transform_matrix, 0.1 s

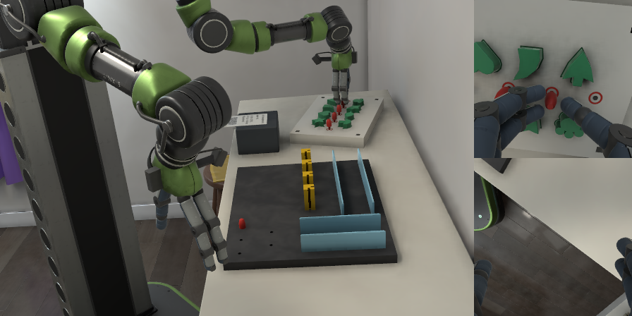R 665 -123 175, 0 0 -100, 100 0 0, 126, tips 0 -75 146, 12 74 147, -12 74 147. L 236 707 62, 4 -4 -100, -48 88 -6, 16, tips 0 17 145, 12 -16 147, -12 -16 147. Base. Camera 1334 -499 656, -73 53 -42, 63 77 -11
right matrix: 0.000 1.000 -0.004 0.665 1.000 0.000 -0.002 -0.123 -0.002 -0.004 -1.000 0.175; gripper: 0.126; thumb: 0.000 -0.075 0.146; index: 0.012 0.074 0.147; middle: -0.012 0.074 0.147
left matrix: -0.876 -0.481 0.039 0.236 -0.482 0.875 -0.043 0.707 -0.013 -0.056 -0.998 0.062; gripper: 0.016; thumb: 0.000 0.017 0.145; index: 0.012 -0.016 0.147; middle: -0.012 -0.016 0.147
base: 0.000 0.000 0.000

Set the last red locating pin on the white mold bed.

right matrix: 0.000 1.000 -0.004 0.665 1.000 0.000 -0.001 -0.123 -0.001 -0.004 -1.000 0.174
left matrix: -0.891 -0.453 0.030 0.249 -0.454 0.890 -0.039 0.678 -0.009 -0.048 -0.999 0.091; gripper: 0.015; thumb: 0.000 0.017 0.146; index: 0.012 -0.015 0.146
